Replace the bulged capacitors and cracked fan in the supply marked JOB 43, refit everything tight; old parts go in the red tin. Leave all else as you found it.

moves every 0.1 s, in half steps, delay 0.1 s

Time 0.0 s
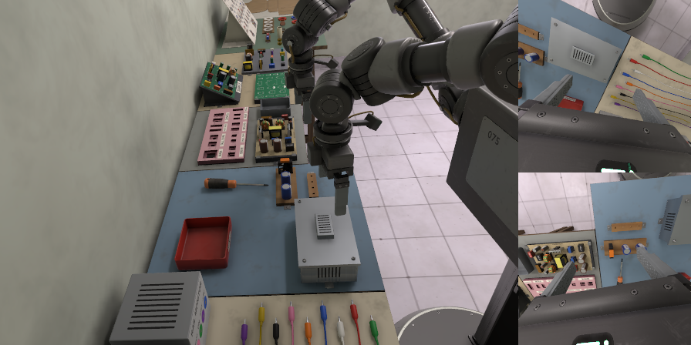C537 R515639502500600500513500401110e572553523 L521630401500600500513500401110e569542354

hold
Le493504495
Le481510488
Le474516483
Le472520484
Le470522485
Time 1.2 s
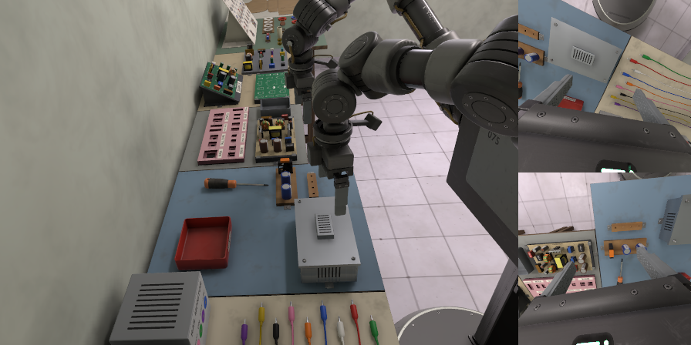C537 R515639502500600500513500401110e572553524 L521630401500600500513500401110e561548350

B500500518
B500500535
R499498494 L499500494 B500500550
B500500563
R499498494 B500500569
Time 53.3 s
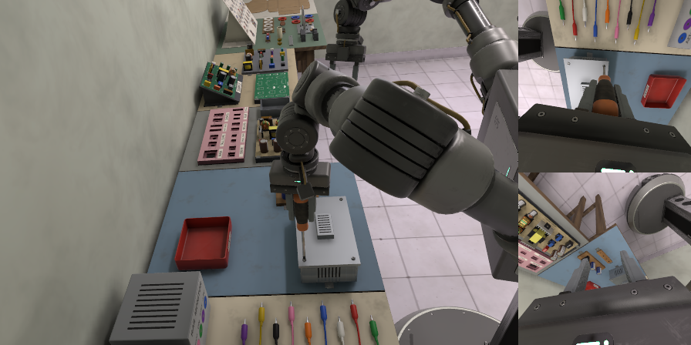C537 R547637529487594469592500462056e620569548 L505641396500600500400500500029e525557338

L499504498499386498500e490516494
L500504496500386500500e500502496
L501504495500386500500e501498495
L502504496500396500500
L501504497499432498500
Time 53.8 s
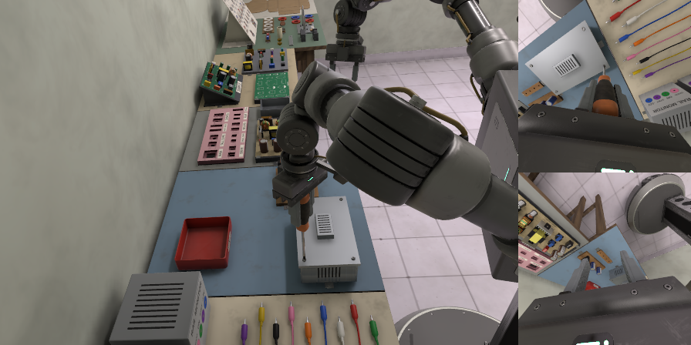C537 R547637529487594469592500462056e620569548 L505641395500600500445500417029e524558337

hold
L500504500502494499500
L500504500500498500500
hold
hold
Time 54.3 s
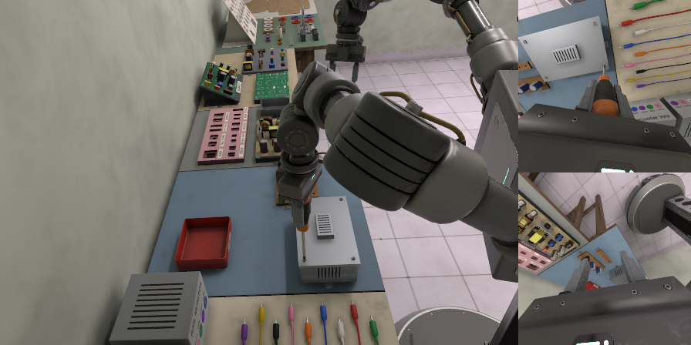C537 R547637529487594469592500462056e620569548 L505641395500600500455500411029e524559337

L500496500
L500488500
L500482504
L502480511500506500500
L500484521500546500500e513480523
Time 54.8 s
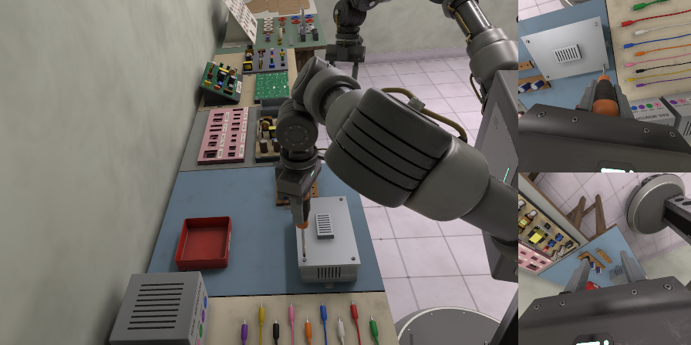C537 R547637529487594469592500462056e620569548 L505638396500600500454500411029e525557338

L500488528500588500500e518478531
L501494538500610500500e518480543
L501498546500612500500e516484548
L501498550501612502500e516484553
L502498547501612502500e518486552
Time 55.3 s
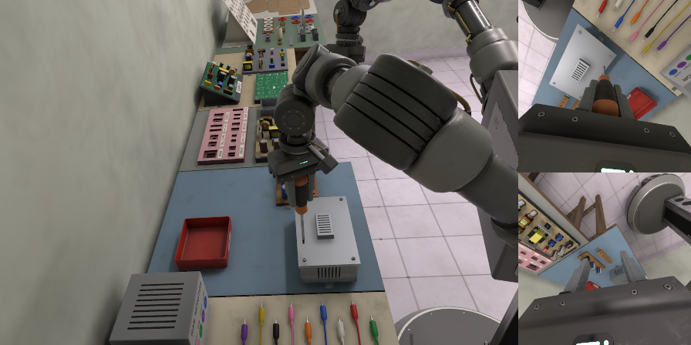C537 R547637529487594469592500462056e620569548 L505636407500600500402500483029e529553349

L504498546500612500500e521486553
L502498547500614500500e524486553
L502500547500612500500e525486552
L505500548500612500500e526488550
L505498548501614502500e529490550
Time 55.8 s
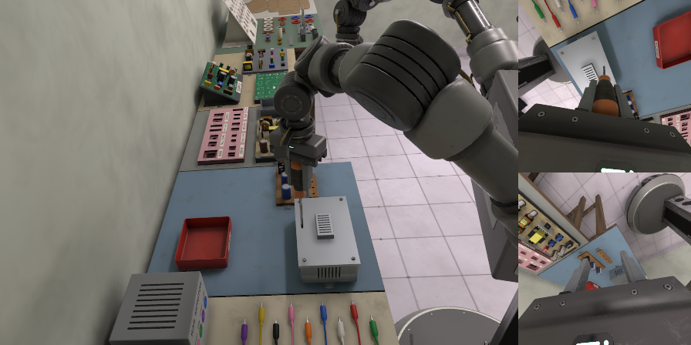C537 R547637529487594469592500462056e620569548 L506636419500600499434501575029e535549363

L504498546501614502500e530492548
L504498546500614500500e519500545
L504498546500614500500e510508542
L503500545500612500500e509510539
L503500545500614500500e509514539
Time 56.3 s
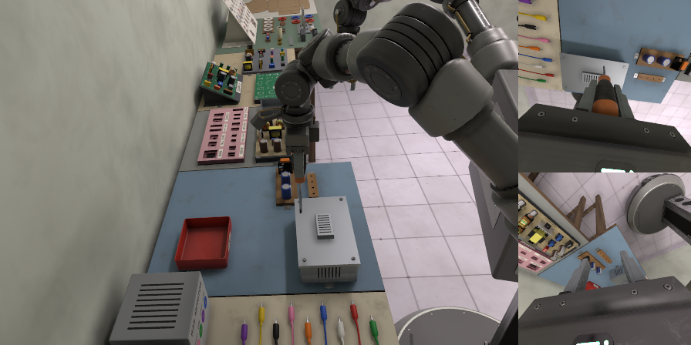C537 R547637529487594469592500462056e620569548 L506636432499600499531501595029e540550375

L504500544500614500500e508516537
L504500544500614500500e507518535
L503500542500614500500e509516536
L501500538500614500500e508516534
L501506525500614500500e504514523
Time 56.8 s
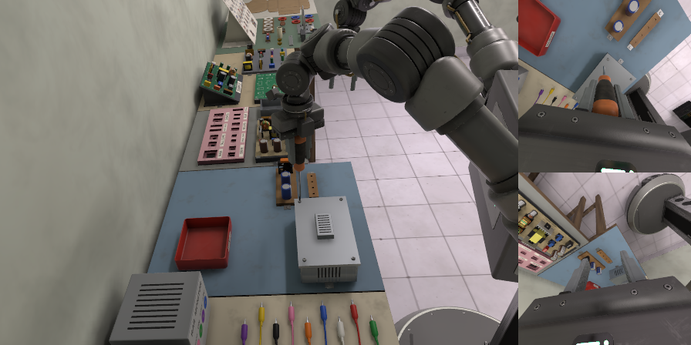C537 R547637529487594469592500462056e620569548 L507636443499600500597501522029e542554385

L501510513500612500500e498510513
L499512505502612499500e494508506
L499512503502614499500e492508502
L498514501500614500500e492510502
L498514501500606500500e492510502
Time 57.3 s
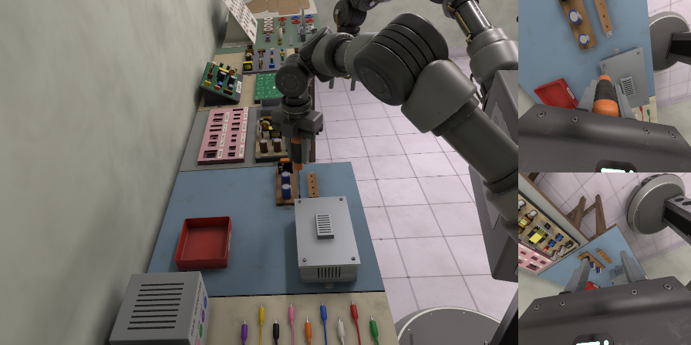C537 R547637529487594469592500462056e620569548 L507640445500600501570501428029e541556387

L499514498500568500500e491510501
L499514498500526500500e491508501
hold
hold
hold
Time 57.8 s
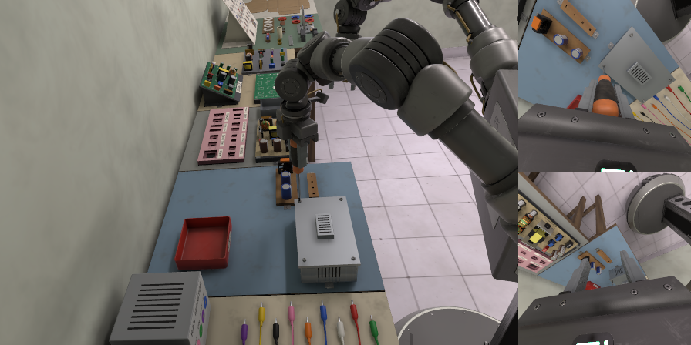C537 R547637529487594469592500462056e620569548 L507641445500600501545501411029e540558387

hold
L501506502500452500500
L501504502500402500500
L501504502502380499500
L501504502502378499500
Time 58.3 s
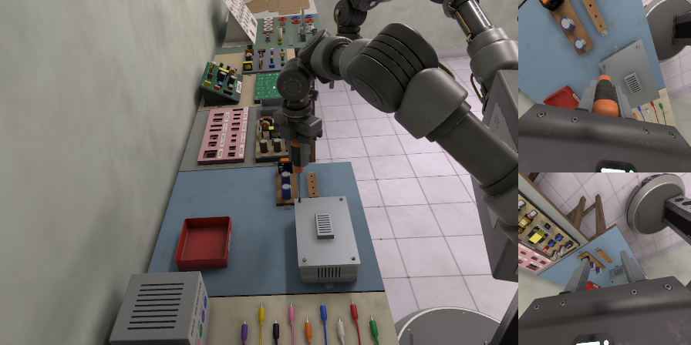C537 R547637530487594469592500462056e620569548 L507641445500600500584500446029e538560388

L501504502502376499500
L498504501502378499500
L499502503500380500500e492514502
L499502503500380500500e499504503
L499502503500378500500e503500501
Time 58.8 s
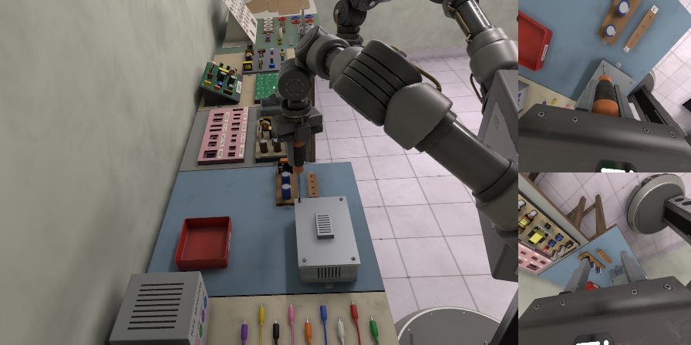C537 R547637529487594469592500462056e620569548 L507642446500600500587500550029e535565388

L498502501500378500500e501502502
L498502501500380500500e501502502
L498502501500378500500e502502503
L498502501500380500500e502500503
L497502499500380500500e499502503
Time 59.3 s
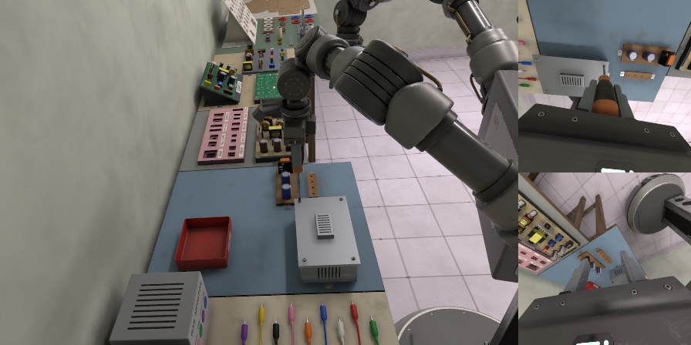C537 R547637529487594469592500462056e620569548 L507642446500600500495500600029e535565389

L497502499500380500500e499502503
L497502499500380500500e498502501
L499502498500378500500e497502502
L499502498500378500500e498500501
L499502498500380500500e500498500
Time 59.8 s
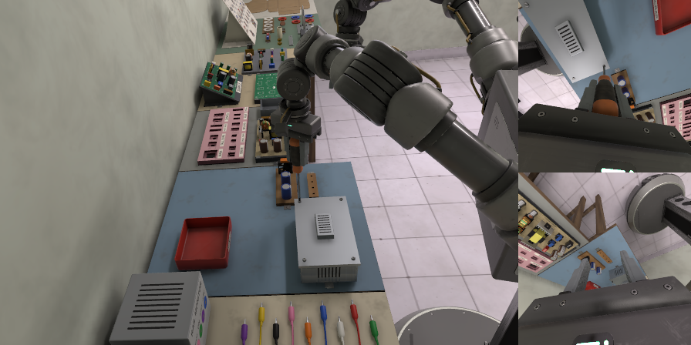C537 R547637529487594469592500462056e620569548 L506642446500600500409500541029e535565389

L499502498500382500500e499500498
L499502498500380500500e498500497
L500502496499378498500e498500497
L501502497500378500500e498500497
L501502497500388500500e495504496
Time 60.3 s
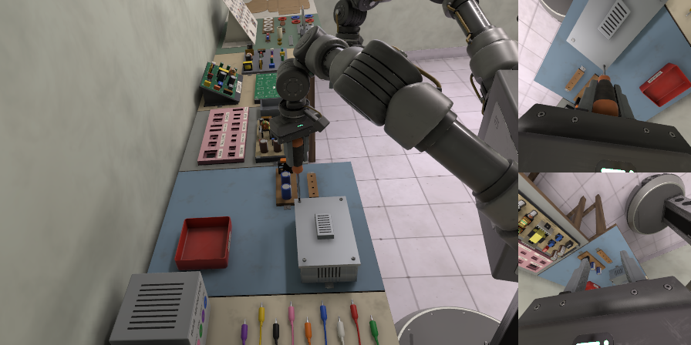C537 R547637529487594469592500462056e620569548 L506642445500600500421500439029e534565388

L501502497500428500500
hold
hold
L500502500
hold
L500496500
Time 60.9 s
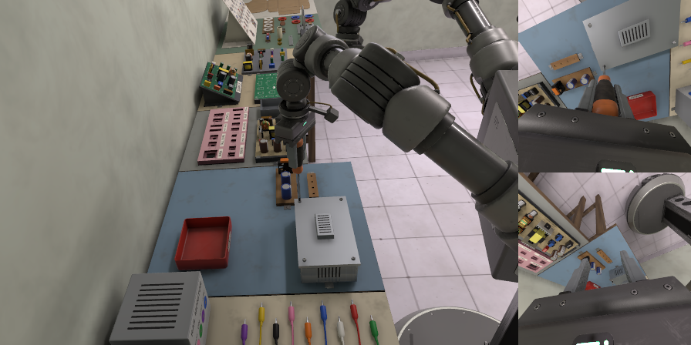C537 R547637529487594469592500462056e620569548 L506642445500600500444500417029e534566388

L500492500500508500500
L500490500500548500500
L501494502500592500500
L501498502500614500500
L501500502500618500500e524474502
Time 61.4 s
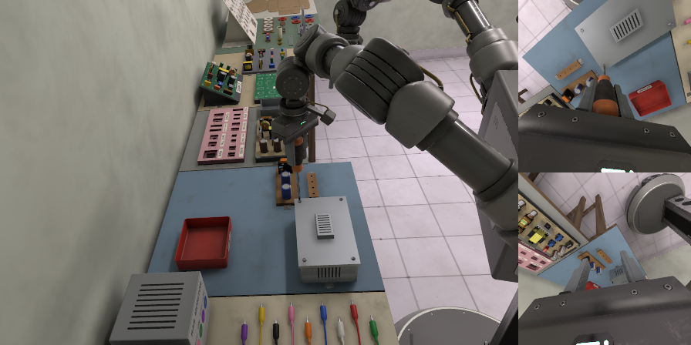C537 R547637529487594469592500462056e620569548 L506640446500600500414500448029e537563388

L498498501500620500500
L500498500500620500500
L503498501500618500500e512486500
L503500501501618502500e504494500
L500500500500616500500e503498501
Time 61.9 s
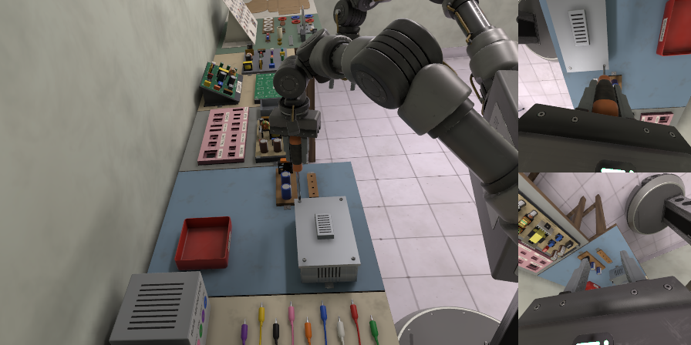C537 R547637529487594469592500462056e620569548 L506640446500600499414501551029e541558389

L502500499500620500500e500500500
L503498501500618500500e499498498
L503500501500618500500e502498499
L502500499500618500500e501498497
L502500499500620500500e498500497
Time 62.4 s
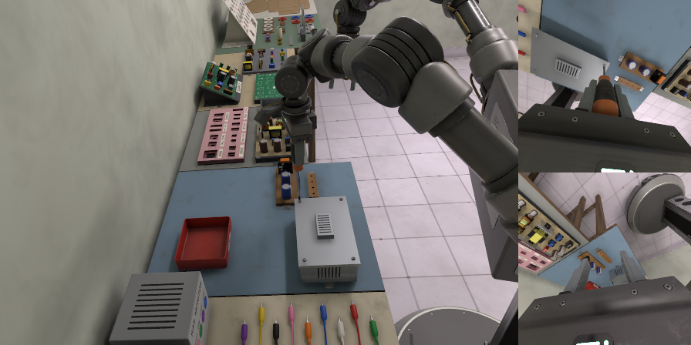C537 R547637529487594469592500462056e620569548 L507641446500600499505501600029e541558389

L501498497500618500500e498498497
L501500497500620500500e500498496
L501500497500620500500e500498496
L501498497500618500500e498498497
L501498497500620500500e498498497
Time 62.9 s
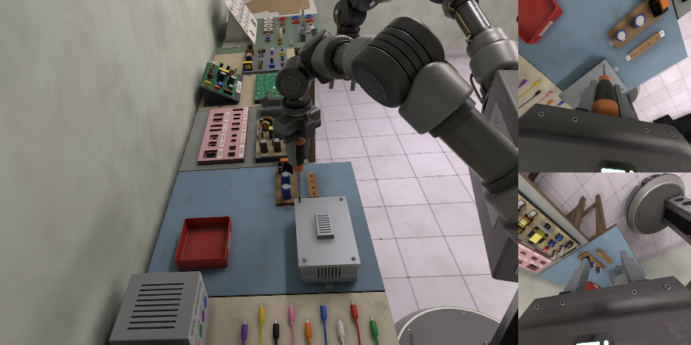C537 R547637529487594469592500462056e620569548 L507641446500600500590501544029e541557388

L499500498500622500500e498500497
L499500498500620500500e499500498
L499500498500610500500e499500498
L502506499500572500500
L502510499500522500500
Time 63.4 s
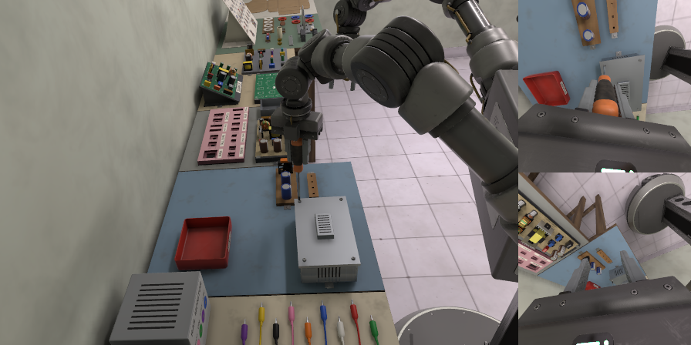C537 R547637529487594469592500462056e620569548 L507641445499600500584501446029e541557387

L500508500500456500500
L500504500500408500500e476526498
L500504500502384499500
L498504501502380499500
L498504501502380499500
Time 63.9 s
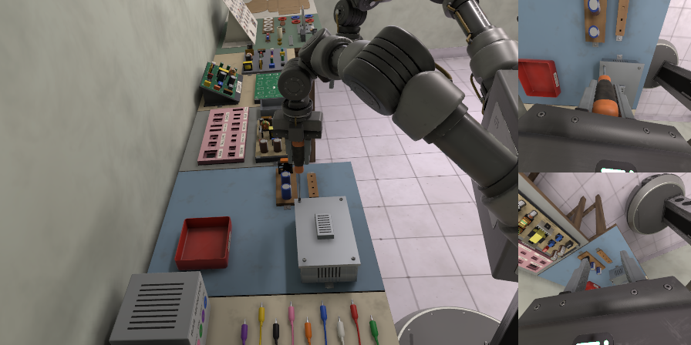C537 R547637530487594469592500462056e620569548 L507642446499600500600501502029e536562388

L499504503500378500500e490518503
L498504501500378500500e495510503
L498504501500378500500e499506503
L498504501500378500500e499504503
L498504501500376500500e501502502
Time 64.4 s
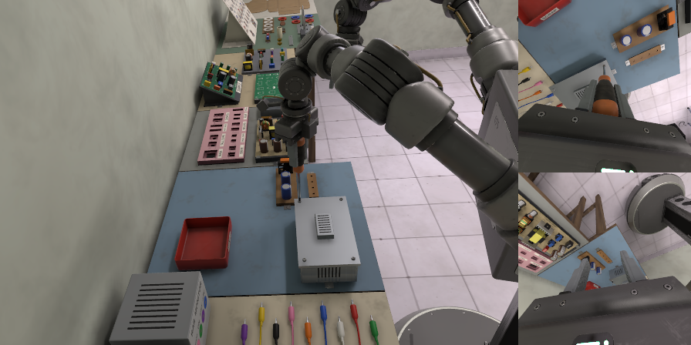C537 R547637529487594469592500462056e620569548 L507641446500600500546500589029e535565389

L498504501500378500500e501502502
L497504499500380500500e499502503
L497504499500380500500e499502503
L497504499500378500500e498504501
L499504498500380500500e497504502
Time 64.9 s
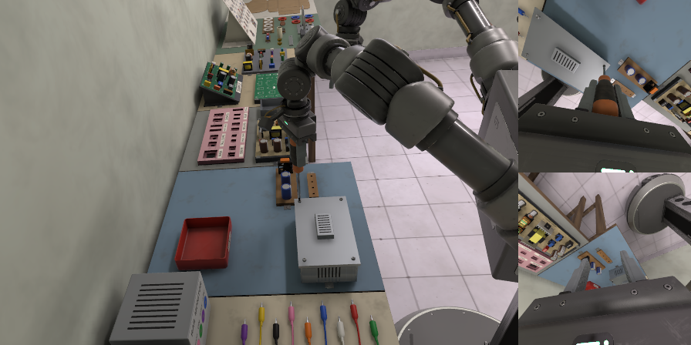C537 R547637529487594469592500462056e620569548 L506641446500600500443500582029e535565389

L499504498500378500500e498500501
L499504498499380498500e497502499
L499504498499378498500e497504499
L499504498499380498500e499502498
L501504497500378500500e498502497
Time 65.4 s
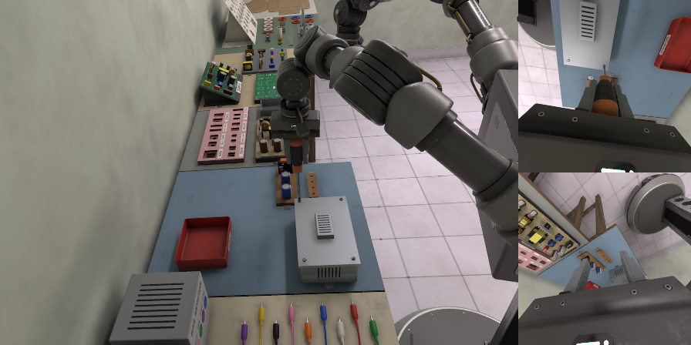C537 R547637529487594469592500462056e620569548 L506641446500600500401500489029e535565389

L501504497500378500500e493506495
L501504497500384500500e494504497
L499504498501426497500
L500504500499472498500
hold
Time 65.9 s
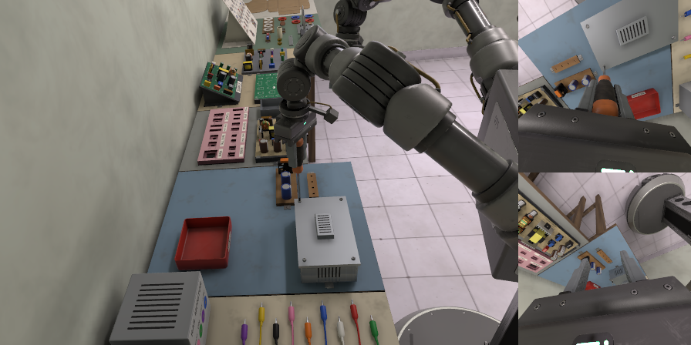C537 R547637529487594469592500462056e620569548 L506641445500600500443501418029e534566388

L502504499500498500500
hold
hold
L500498500
L500492500500506500500
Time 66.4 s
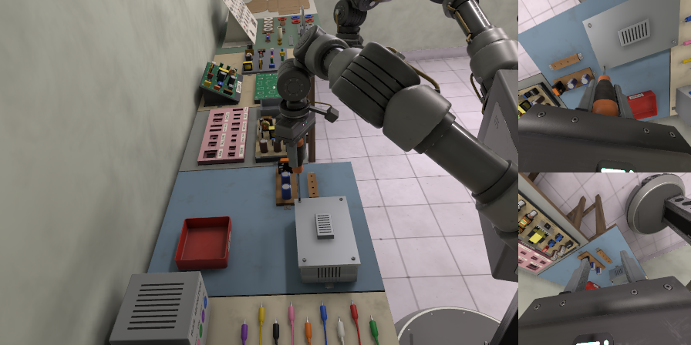C537 R547637529487594469592500462056e620569548 L506641445500600501444501417029e534566388

L501490502500546500500
L501494502500592500500e523476503
L501498502500616500500
L500498500500616500500
L500498500500616500500
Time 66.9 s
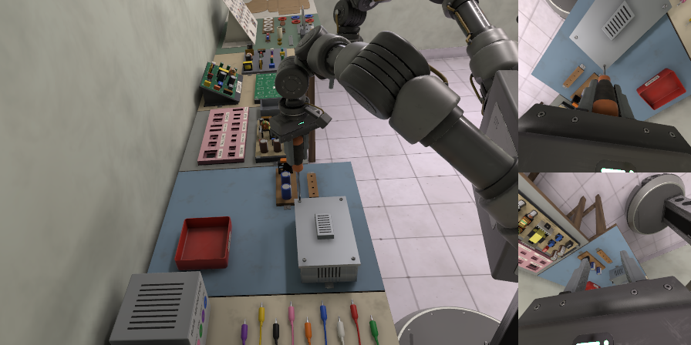C537 R547637529487594469592500462056e620569548 L506640446501600500405501468029e538561389

L500500500501618502500
L503500501501620502500e512486500
L503498501500618500500e504496502
L502500499500618500500e501500502
L500500500500618500500e500500500
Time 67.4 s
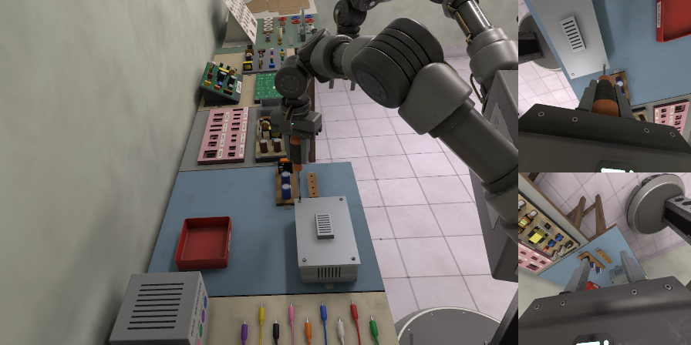C537 R547637529487594469592500462056e620569548 L507640446500600500427500568029e541558389

L500500500500620500500e500500500
L502498499500620500500e502498499
L503500498500618500500e501498497
L502500499500620500500e501498497
L502500499500618500500e501496497
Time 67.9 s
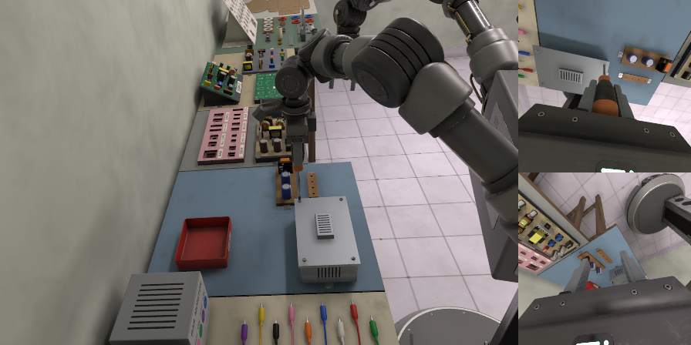C537 R547637529487594469592500462056e620569548 L507640446500600500526500597029e541558389

L501500497500618500500e500498496
L501498497500618500500e499498494
L501498497500618500500e500498496
L499498498500620500500e498500497
L499500498500620500500e498500497
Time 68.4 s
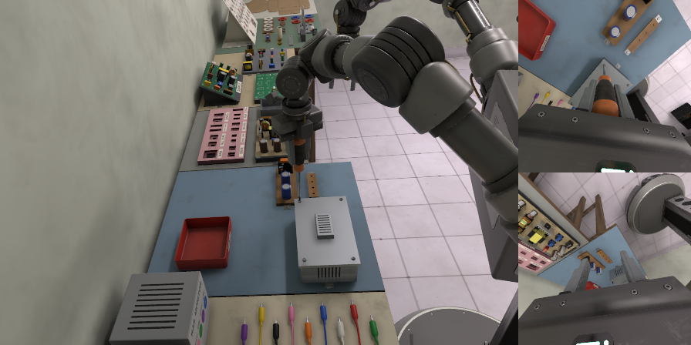C537 R547637529487594469592500462056e620569548 L507640445500600500597501523029e541557388

L499500498500620500500e498498497
L499500498500612500500e498500497
L500506500500572500500
L502510499500518500500
L502508499500456500500
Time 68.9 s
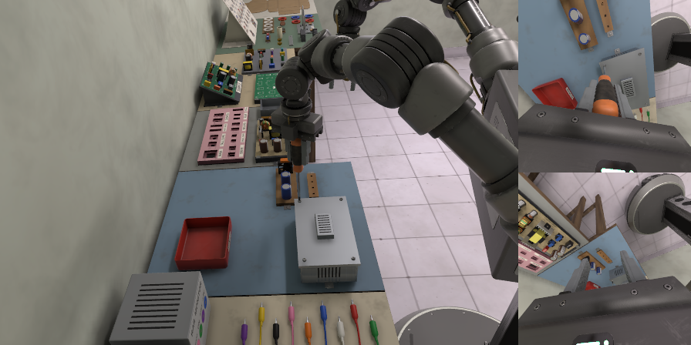C537 R547637529487594469592500462056e620569548 L507641445500600500581500442029e540558388

L500504500500408500500
L500504500502386499500
L500504500502380499500
L500504500502380499500
L498504501500380500500
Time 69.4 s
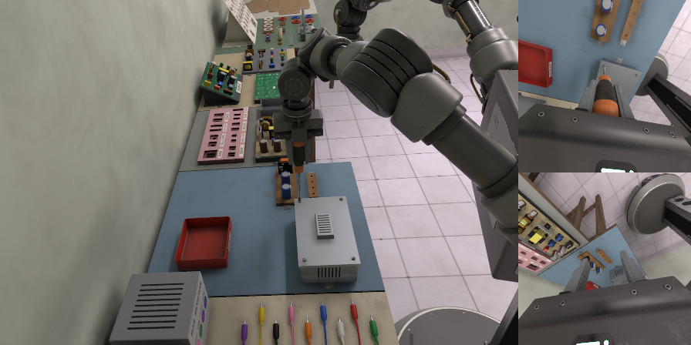C537 R547637529487594469592500462056e620569548 L507641446499600500597501523029e536563388

L498504501500378500500e491516505
L498504501500376500500e499506505
L498504501500378500500e501502502
L498504501500378500500e502502503
L498504501500378500500e501502502
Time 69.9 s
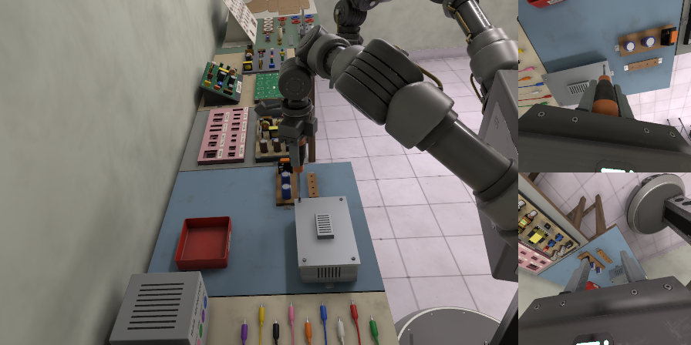C537 R547637529487594469592500462056e620569548 L507641446500600500526500597029e535565389

L498504501500378500500e499504503
L497504499500378500500e498504501
L499504498500378500500e498504501
L499504498500378500500e497502499
L499504498499376498500e498502501
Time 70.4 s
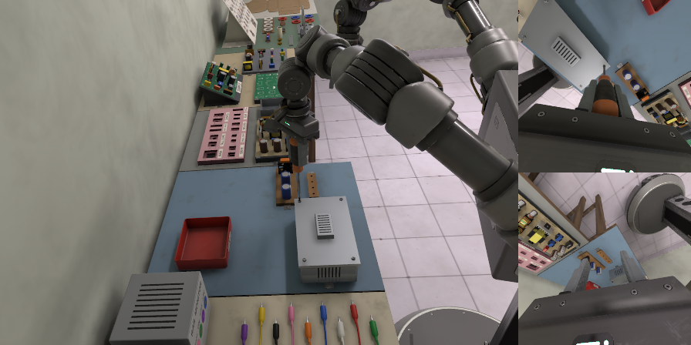C537 R547637529487594469592500462056e620569548 L507641446500600500427500568029e535565389

L499504498499378498500e499502498
L499504498499378498500e500502500
L501504497500380500500e496502498
L501504497500378500500e495504496
L501504497501378497500e494504497
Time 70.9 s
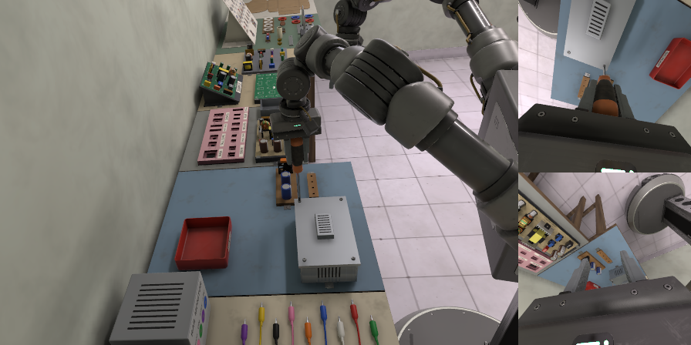C537 R547637529487594469592500462056e620569548 L506641446500600500405500468029e535565388

L499504498501386497500e495502496
L502504499499428498500
L502506499500470500500
hold
hold
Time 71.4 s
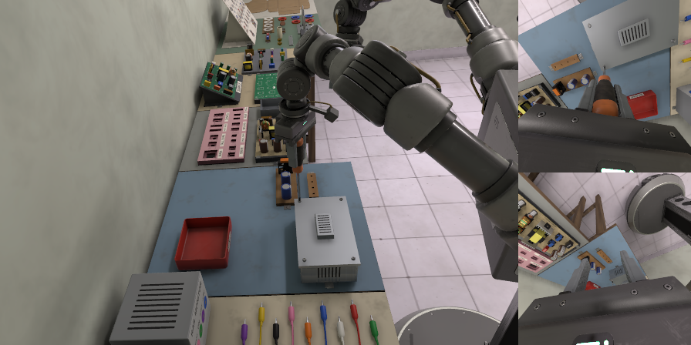C537 R547637529487594469592500462056e620569548 L506641445500600500444500417029e534565388

L500498500
L500492500499508498500
L501490502500546500500
L501494502500590500500e522476501
L500496500500612500500
